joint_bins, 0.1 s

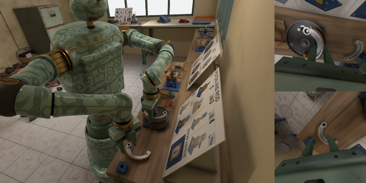R joints 116 50 -123 113 -111 79 -125, 463 -251 65, 0 1 -100, 31 95 1, 44. L joints 94 0 -92 81 -130 105 57, 468 -68 74, 0 1 -100, 15 -99 -1, 21. Torso joints 264. Base. Camera 755 -540 582, -51 67 -54, 82 56 -8

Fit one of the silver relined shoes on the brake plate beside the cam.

128 128 128 128 128 128 128 102 127 128 128 127 128 127 128 3 128 128 128 128
